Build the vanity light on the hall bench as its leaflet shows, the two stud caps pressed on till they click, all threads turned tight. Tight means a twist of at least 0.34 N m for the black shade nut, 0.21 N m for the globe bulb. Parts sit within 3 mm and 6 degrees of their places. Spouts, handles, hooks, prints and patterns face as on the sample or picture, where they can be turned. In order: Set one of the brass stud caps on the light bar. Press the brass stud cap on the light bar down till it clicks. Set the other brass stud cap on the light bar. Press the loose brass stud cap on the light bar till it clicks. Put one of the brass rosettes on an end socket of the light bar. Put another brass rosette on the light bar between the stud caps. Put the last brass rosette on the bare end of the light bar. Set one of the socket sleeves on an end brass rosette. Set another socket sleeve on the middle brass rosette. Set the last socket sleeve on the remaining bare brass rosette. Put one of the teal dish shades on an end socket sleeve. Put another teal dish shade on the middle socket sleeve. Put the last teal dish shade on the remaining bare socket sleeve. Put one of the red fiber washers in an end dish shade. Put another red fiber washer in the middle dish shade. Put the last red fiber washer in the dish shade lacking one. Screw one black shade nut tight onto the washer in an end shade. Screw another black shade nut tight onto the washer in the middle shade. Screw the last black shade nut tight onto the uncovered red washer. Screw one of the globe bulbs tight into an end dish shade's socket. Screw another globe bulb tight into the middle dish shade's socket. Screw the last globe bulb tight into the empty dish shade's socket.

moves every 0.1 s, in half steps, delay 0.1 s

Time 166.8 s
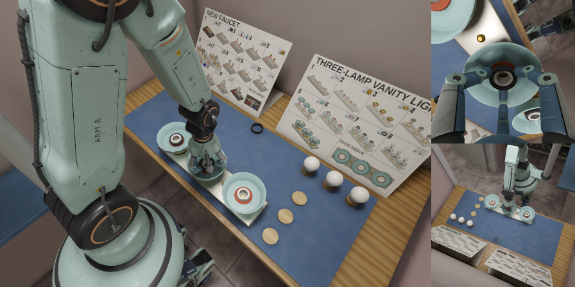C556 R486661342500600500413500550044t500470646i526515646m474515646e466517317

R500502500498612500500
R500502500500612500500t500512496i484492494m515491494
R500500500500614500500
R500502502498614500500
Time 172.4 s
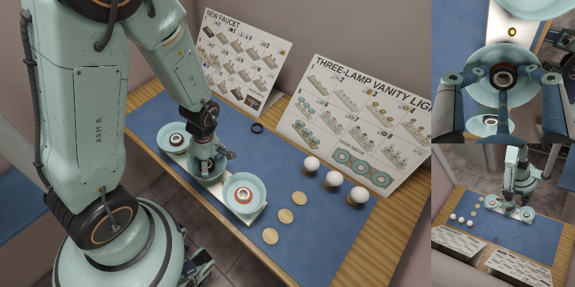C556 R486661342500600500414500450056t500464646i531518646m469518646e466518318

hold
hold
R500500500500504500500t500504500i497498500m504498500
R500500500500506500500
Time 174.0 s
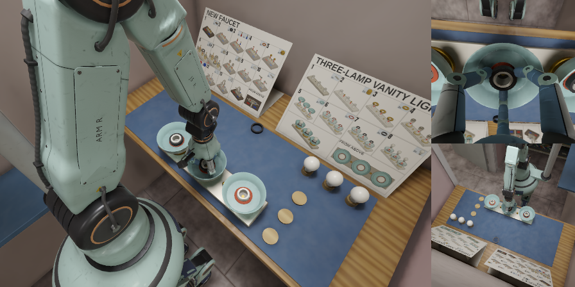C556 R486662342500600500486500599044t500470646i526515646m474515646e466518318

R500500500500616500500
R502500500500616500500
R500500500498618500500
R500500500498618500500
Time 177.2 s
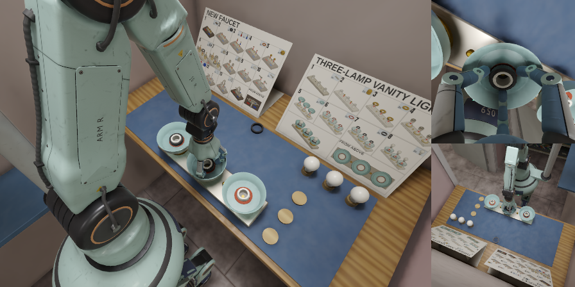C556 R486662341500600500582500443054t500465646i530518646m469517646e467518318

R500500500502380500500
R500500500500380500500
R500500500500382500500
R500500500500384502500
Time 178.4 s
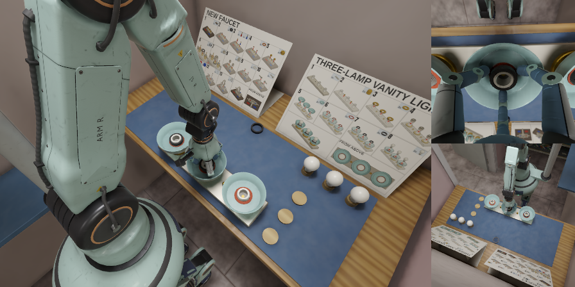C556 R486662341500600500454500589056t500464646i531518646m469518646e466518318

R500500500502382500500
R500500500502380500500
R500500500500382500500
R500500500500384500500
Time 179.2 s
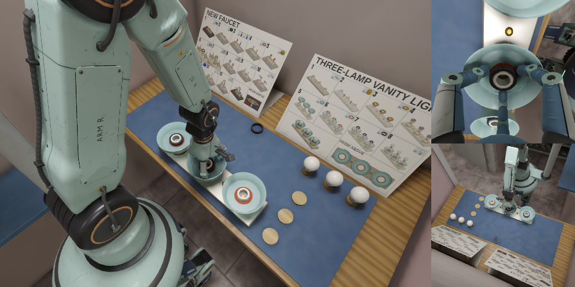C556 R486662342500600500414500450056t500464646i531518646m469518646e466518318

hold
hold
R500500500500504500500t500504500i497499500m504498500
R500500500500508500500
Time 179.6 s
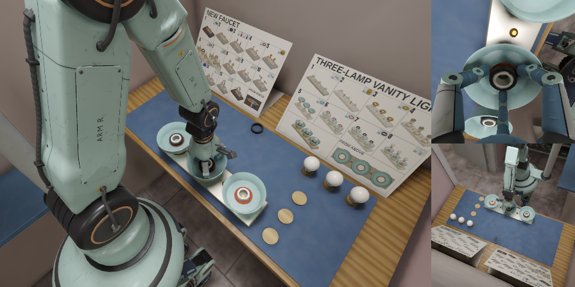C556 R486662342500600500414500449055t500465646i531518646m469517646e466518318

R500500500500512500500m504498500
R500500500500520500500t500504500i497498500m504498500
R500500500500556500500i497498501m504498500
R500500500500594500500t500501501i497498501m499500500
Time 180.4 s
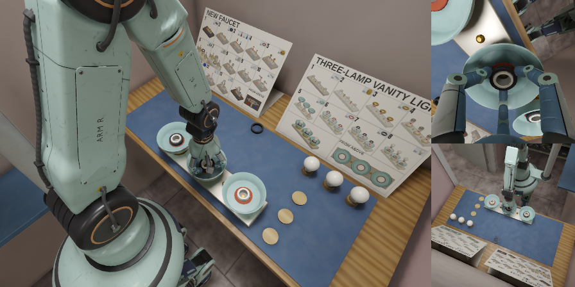C556 R486662342500600500414500551043t500471646i527514646m475515646e467518318

R500500500498614500500t500521491i474487487m526484487
R498500500500614500500t500518492i476488488m523485488
R498500500500616500500t500517493i477489490m522486490
R500500500498616500500t500517493i479490490m521487490
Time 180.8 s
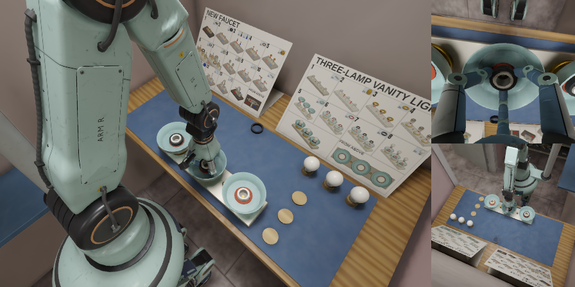C556 R486662342500600500481500598043t500471646i526514646m475515646e467518318

R500500500498616500500
R500500500500614500500
R500500500500616500500
R500500500500616500500
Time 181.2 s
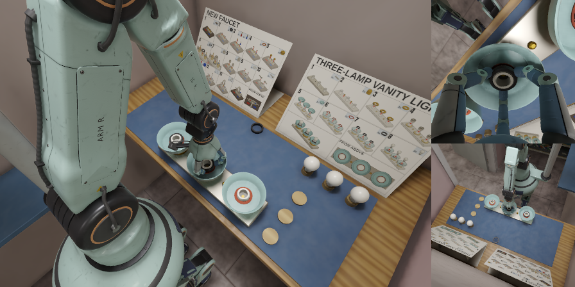C556 R486662341500600500562500578043t500471646i526514646m475515646e467518318

R500500500498616500500
R500500500498616500500
R500500500500616500500
R500500500500616500500
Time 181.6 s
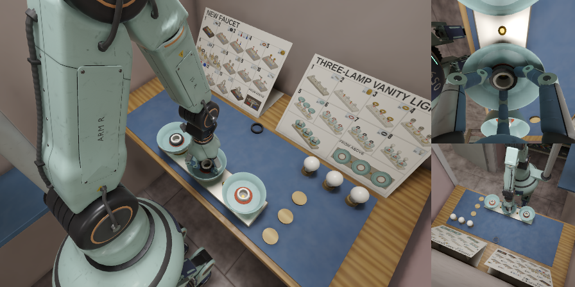C556 R486662342500600500600500504043t500471646i526514646m475515646e467518319

R500500500500614500500
R500500500500610500500
R500500500500588500500
R500500500500566500500
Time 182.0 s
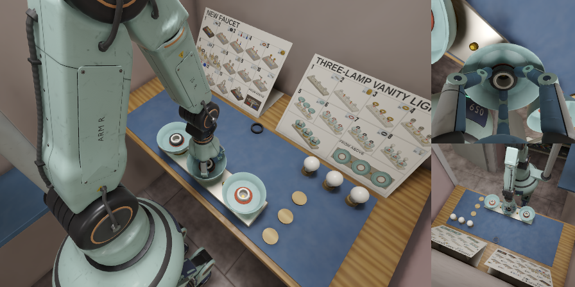C556 R486662342500600500574500433043t500471646i526514646m475515646e467518319

R500500500500554500500
R500500500500554500500i478490490m521486490
R500500500500554500500
R500500500500552500500
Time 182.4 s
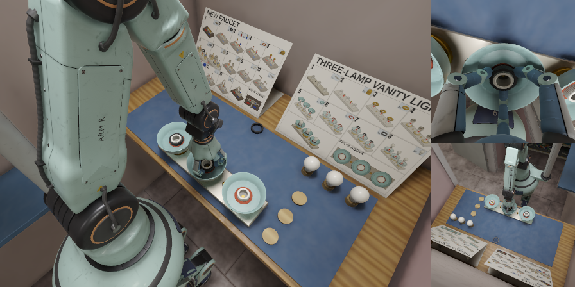C556 R486663342500600500541500409043t500471646i526514646m475515646e467518319

R500500500500552500500
R500500500500552500500
R500500500500552500500
R500500500498554500500
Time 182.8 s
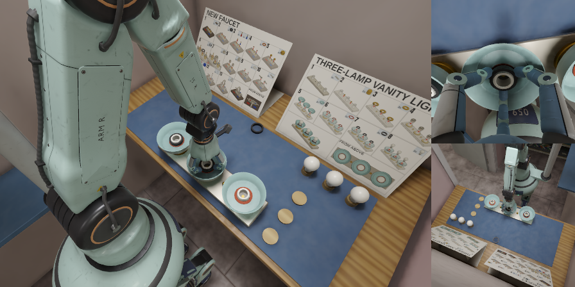C556 R486663342500600500504500400043t500471646i527514646m475516646e467518319

R500500500498554500500
R502500498500550500500i476492490m520484490
R502500498500538498500
R500500498500526498500
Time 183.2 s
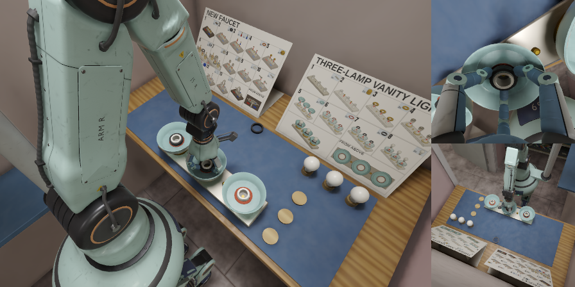C556 R486663342500600500470500405043t500471646i527513646m475516646e467518319

R500500500500520500500
R502500498500520500500t500518493i474494490m519483490
R500500500500498500500
Rm517480490
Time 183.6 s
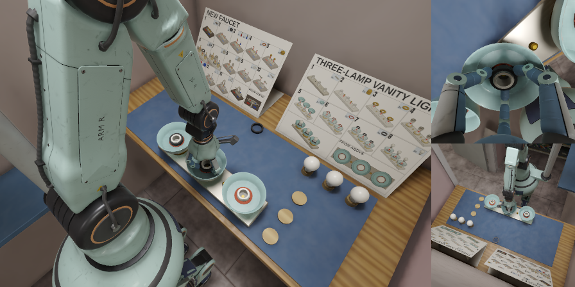C556 R486663342500600500463500407043t500471646i529512646m477517646e467518319

Ri472496489
hold
hold
R500500498500506500500
R500500498500510500500t500517493i473496490m516481491
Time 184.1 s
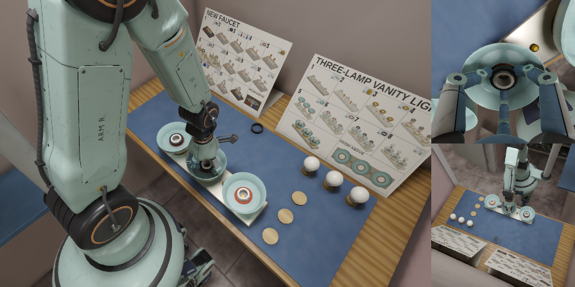C556 R486663342500600500464500407043t500471646i528513646m476517646e467518319

R500500500500512500500
R500500498500514500500
Ri473498489m515479490
hold
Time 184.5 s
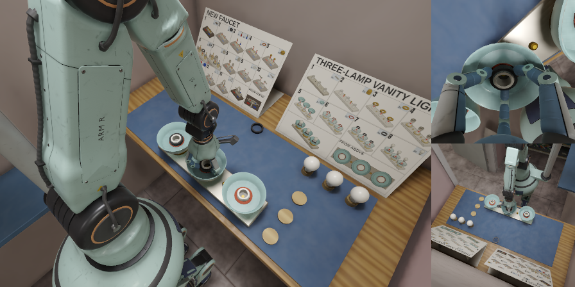C556 R486663342500600500459500409044t500470646i528512646m477517646e467518319

Ri472499489m514478490
hold
Rt500514495i478495492m514485493
Rt500505498i492499498m504494498
R500498500t500499500i501501500m499500500
R502494500t500497500i502502500m497501500
R502490500500500500500t500496500i503504500m495502500
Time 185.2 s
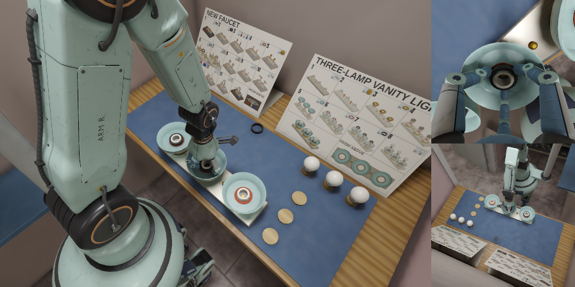C556 R486662342500600500459500409047t500468646i531512646m476519646e467518318

R500478500500474500500t500488500i509509500m487504500
R500464500500442500500t500490500i506507500
R504450504502416500500t500494500m492502500
R511442513502398500500i501502500m497500500
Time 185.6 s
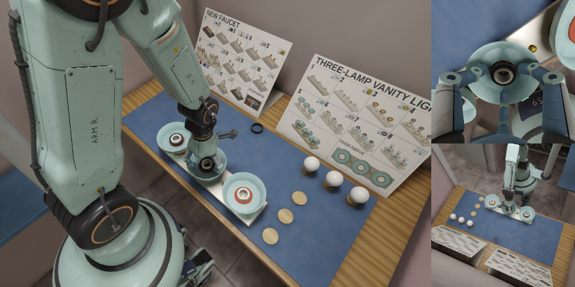C556 R486656342500600500486500401067t500458646i537520646m465522646e461514312

R525450525500390500500
R536462536500388500500
R542482544500388502500
R548494549500386502500
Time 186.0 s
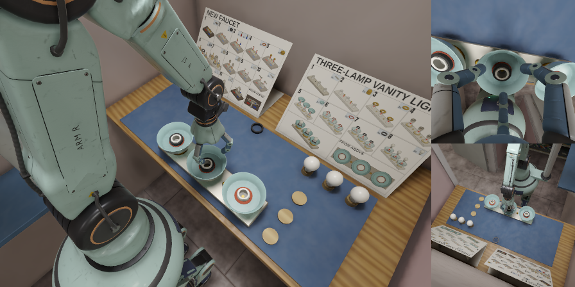C556 R492646348500600501563500422069t500458646i537521646m463522646e460513310

R548506549500388500500
R548512549502388500500
R546518546502388500500
R546520546502388500500
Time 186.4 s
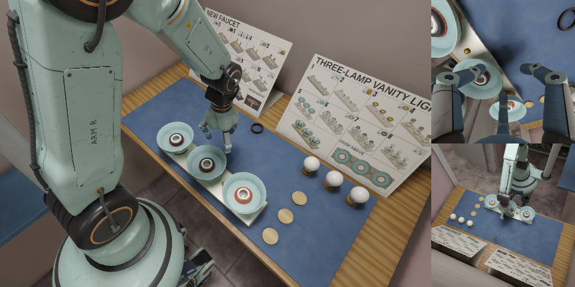C556 R502648358499600500600501495069t500458646i537521646m463522646e467518318

R544522544502388498500
R544524544502388498500
R544524546502386500500
R544524546500388500500
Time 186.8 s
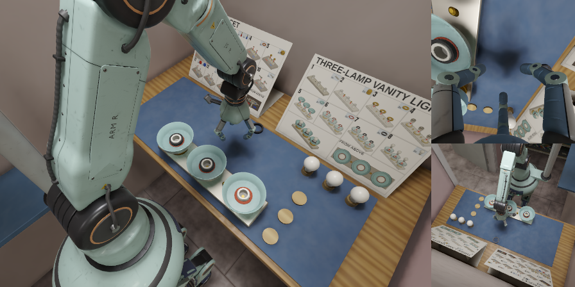C556 R512653368500600500571500570069t500458646i537521646m463522646e475525327

R544524546502388500500
R544524544502388500500
R544526544502386498500
R544528544502386498500
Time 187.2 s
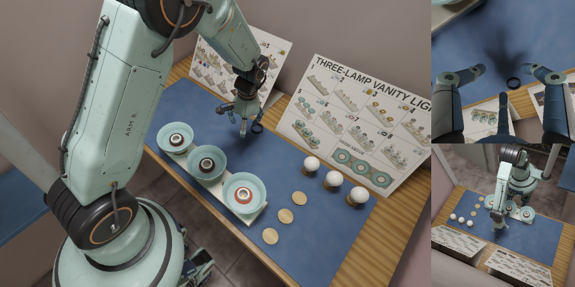C556 R522658378499600500495500600069t500458646i537521646m463522646e482534334

R542530544502388500500
R540534542502390500500
R538540540502388498500
R534542536502390498500
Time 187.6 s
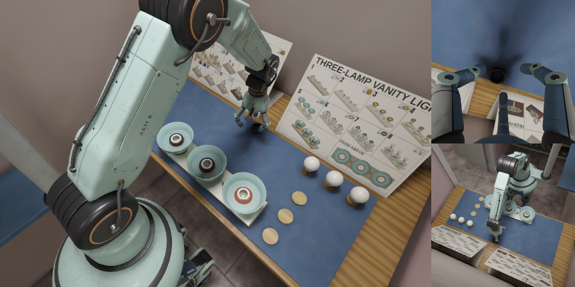C556 R531665387499600500422499563069t500458646i537521646m463522646e489545341

R523540525502406500500
R513534513502428500500
R506520504500458498500
R502508502500484498500
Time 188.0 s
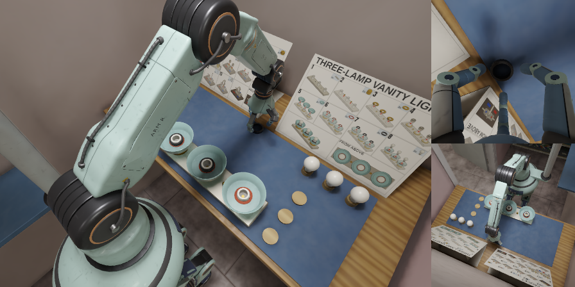C556 R535673392499600500400499505069t500458646i537521646m463522646e492552345

hold
hold
hold
R500516498t500512500i490495500m510494500
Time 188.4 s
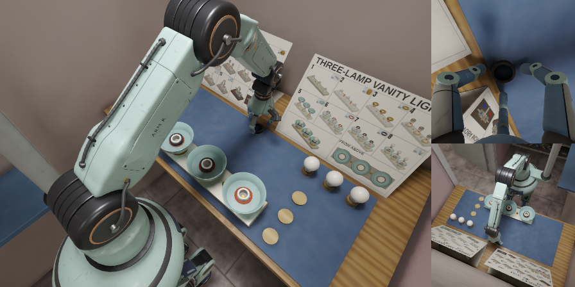C556 R535673392500600500400500502069t500458646i537521646m463522646e492552345

R500530498
R502528498t500507500i493497500m506496500
R502514500t500503499i495497499m505497499
R500506500t500506498i492495498m508495497
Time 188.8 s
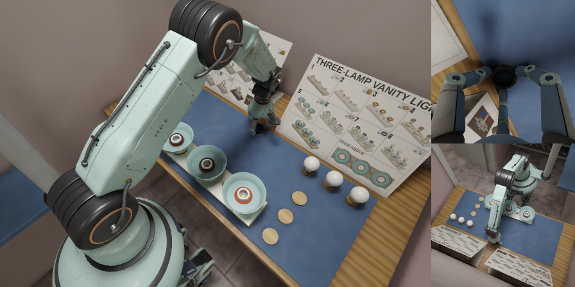C556 R535678391500600500400500502049t500468646i529517646m472517646e493555346

Rt500508498i489494497m511494497
Ri490495497m509495497
hold
hold
hold
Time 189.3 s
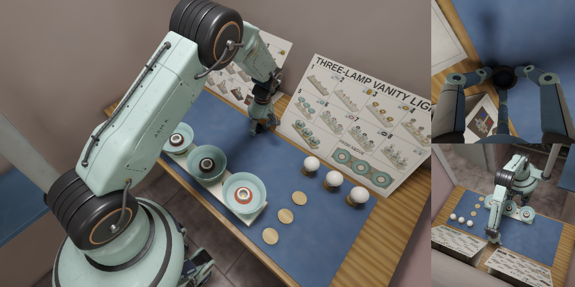C556 R535678392500600500400500502046t500470646i527516646m473515646e493555346

hold
R498484498t500511496i485491494m515492494
R498464494t500515495i480489492m520490492
R493442474t500515494i480489491m520489491
R488430453
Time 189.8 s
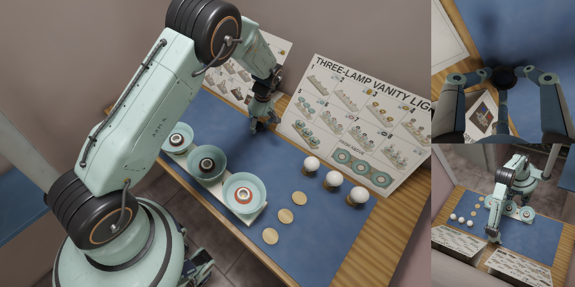C556 R535672389500600500400500502044t500471646i527515646m474515646e491549343

R483434433m520490492
R478448419t500513495
R477458413
R477466409
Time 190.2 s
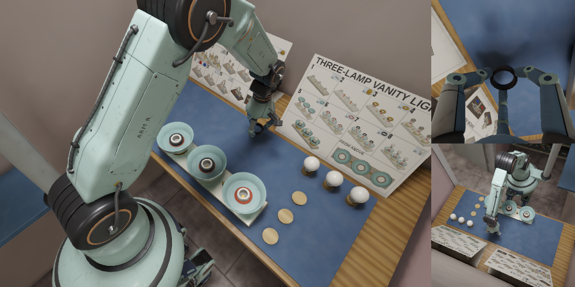C556 R530659373500600501400500502044t500471645i527516646m473515646e486534331

R475472407
R475476405
R475476405
R475476407
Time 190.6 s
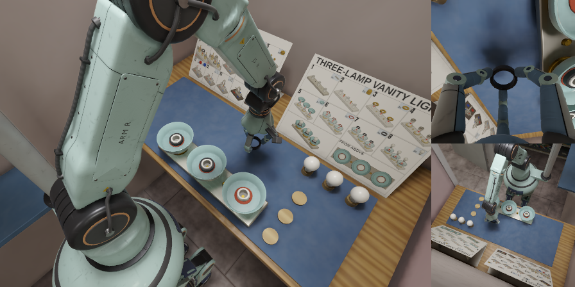C556 R525654352500600501400500502044t500471645i527516646m473515646e480524319

R475478407
R475480405
R475484407
R475490407
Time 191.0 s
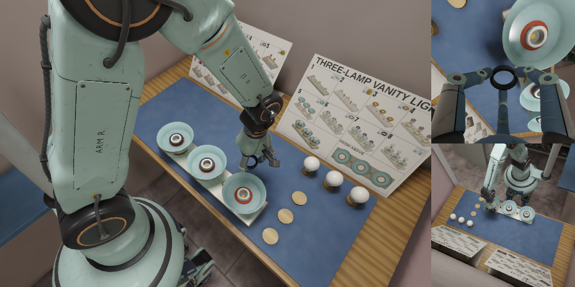C556 R519650331500600501400500502044t500471645i527516646m473515646e473517308

R477506409t500514495i480488491m521491491
R478522419
R487532447
R495534476
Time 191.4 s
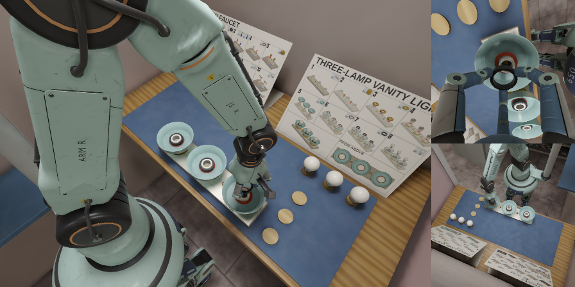C556 R515653315500600501400500502044t500471645i527515646m474516646e472516303

R498524494
hold
hold
hold
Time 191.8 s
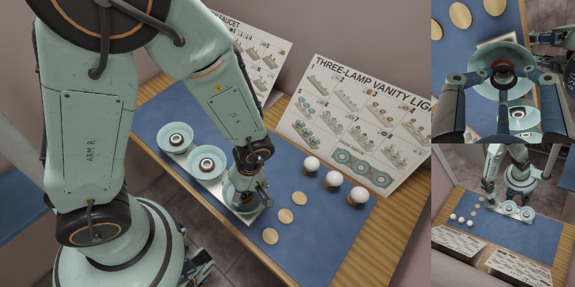C556 R514656314500600500400500502044t500471645i527515646m474516646e475517304

Ri479490491m520490492
hold
hold
R502506500
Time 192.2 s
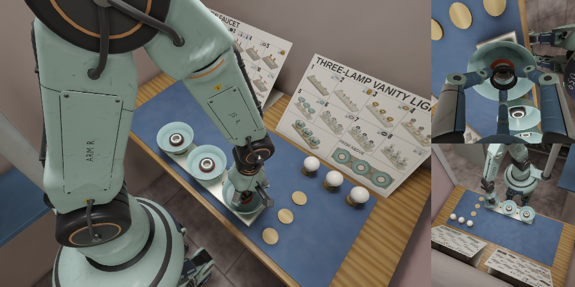C556 R514656314500600500400500502044t500471645i527516646m474515646e475517304

R504512500
R502518500
R500520500
hold
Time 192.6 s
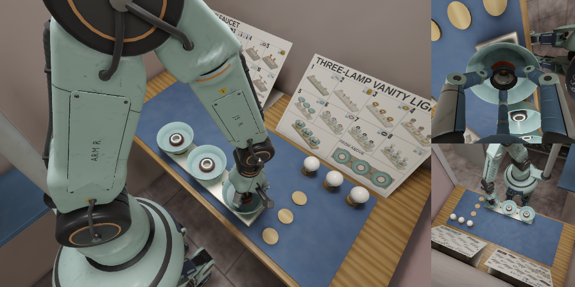C556 R515660314500600500400500502044t500471645i527516646m473515646e478519305

R500504500
R500500500
Rt500513495i481490492m521492492
R500500500500508500500
R500500500500548500500
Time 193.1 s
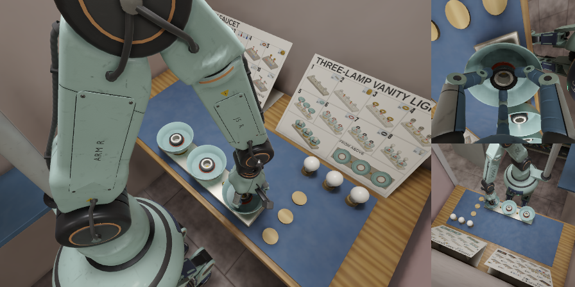C556 R515660314500600500400500503044t500471645i527515646m474516646e479519306

R500500500500590500500
R500500500500610500500
R500500500500612500500i479491492m519490492
R500500500498612500500
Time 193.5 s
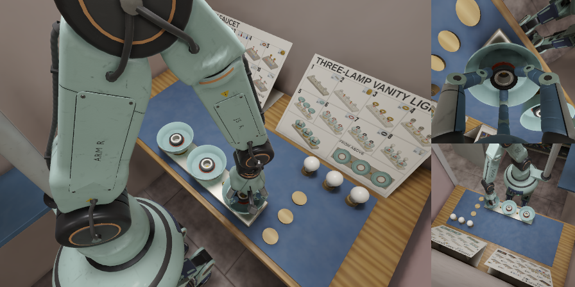C556 R515660314500600500422500563044t500471645i528514646m475516646e479519305

R500500500498612500500
R500500500500612500500i478492491
R500500500500612500500
R500500500500612500500
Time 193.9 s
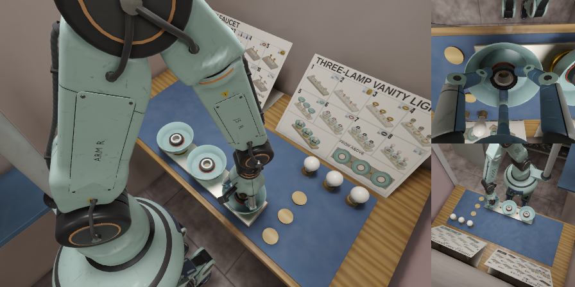C556 R515660314500600500494500600044t500471645i528515646m474516646e479519305

R500500500498614500500
R500500502498614500500
R502502502500614500500
R502500500500614500500
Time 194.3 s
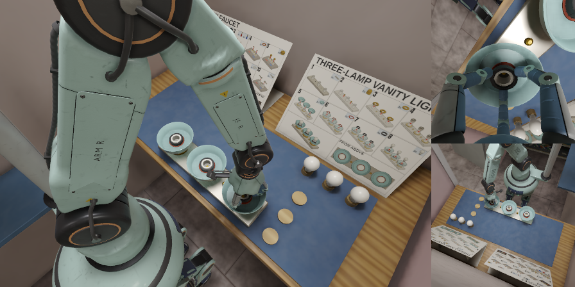C556 R514660314500600500570500571044t500471646i527515645m474516646e479519305

R502500500500614500500
R502502502500612500500i477493491m520490492
R502500500500612500500
R502500500498614500500
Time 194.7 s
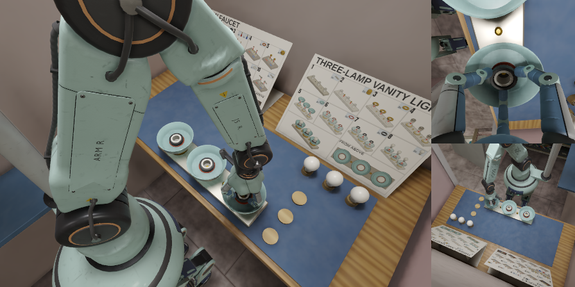C556 R514661314500600500600500494044t500471646i527515645m474515646e479519305

R502500500498612500500
R502500500500614500500
R502500500500612500500
R502500500500612500500
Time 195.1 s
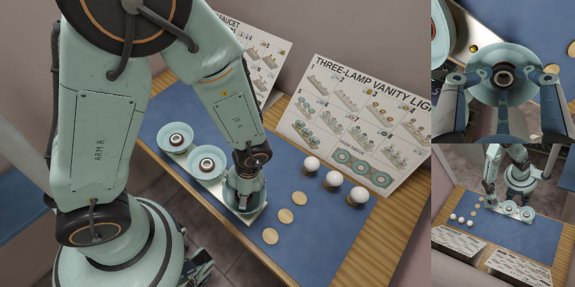C556 R514661314500600500563500422044t500471646i526516645m473515646e479519306

R502502500500614500500
R502502498500614500500i480492492m521491491
R502500500500612500500
R502500500500612500500
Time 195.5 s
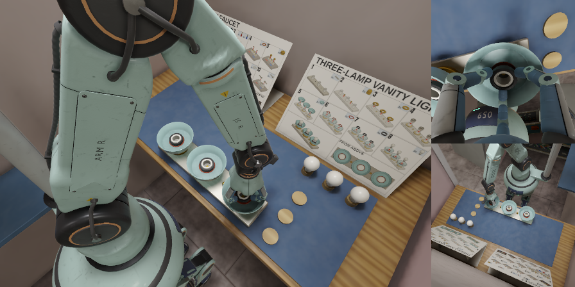C556 R515661314500600500483500401044t500471645i526516645m473515646e479519306

R502500498498612500500
R500500500498612500500
R500502500500604500500
R500500498500566500500
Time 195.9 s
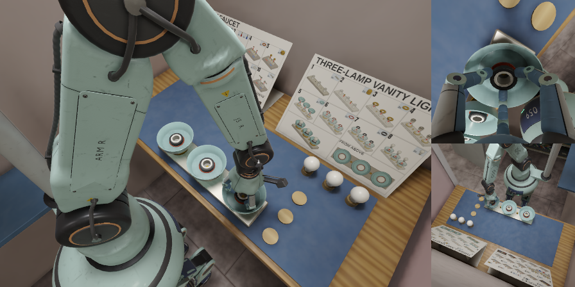C556 R515661314500600500416500446044t500471645i526516645m473515646e479519306

R500500500500524500500
hold
hold
R500500500500496500500t500509497i484493494m516493494
